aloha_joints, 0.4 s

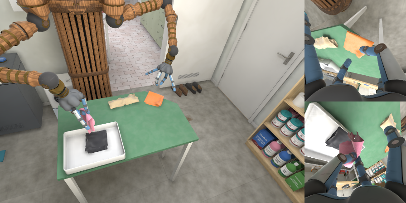R joints 45 82 -90 109 93 -71 -28, 644 -59 1065, -1 41 -91, 0 91 41, 0, tips 0 -9 181, 116 0 177, 0 9 183, -116 0 177. L joints 107 104 -124 123 113 -39 -66, 384 530 962, 22 -38 -90, -46 77 -44, 45, tips 0 32 179, 146 0 157, 0 -32 179, -146 0 157. Torso joints 403. Base. Camera 1384 13 1860, -64 30 -70, 34 94 9
[1.867, 1.808, -2.165, 2.139, 1.970, -0.683, -1.157, 0.23, 0.000, 0.032, 0.179, 0.146, 0.000, 0.157, 0.000, -0.032, 0.179, -0.146, 0.000, 0.157, 0.792, 1.424, -1.579, 1.900, 1.628, -1.236, -0.494, 0.00, 0.000, -0.009, 0.181, 0.116, 0.000, 0.177, 0.000, 0.009, 0.183, -0.116, 0.000, 0.177, 0.403, 0.000, 0.000, 0.000]

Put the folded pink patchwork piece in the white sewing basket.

[1.867, 1.807, -2.166, 2.138, 1.969, -0.682, -1.158, 0.23, 0.000, 0.032, 0.179, 0.146, 0.000, 0.157, 0.000, -0.032, 0.179, -0.146, 0.000, 0.157, 0.713, 1.390, -1.566, 1.791, 1.636, -1.187, -0.536, 0.00, 0.000, 0.011, 0.168, 0.116, 0.000, 0.176, 0.000, -0.024, 0.164, -0.116, 0.000, 0.176, 0.404, 0.000, 0.000, 0.000]
